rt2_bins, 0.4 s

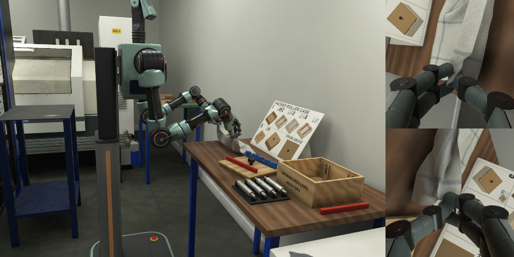R 542 -127 125, 60 42 -68, 49 49 73, 0, tips 0 -5 144, 12 1 146, -12 -1 145. L 542 130 124, 55 -40 -73, -83 -15 -54, 0, tips 0 7 146, 12 -4 148, -12 -2 147. Base. Camera -140 -1494 525, 30 92 -24, 95 -30 3

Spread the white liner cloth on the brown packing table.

0 79 128 93 130 115 128 255 128 128 128 128 128 128 128 128 128 79 128 93 118 90 134 255 128 128 128 128 128 128 128 128 128 128 128 128
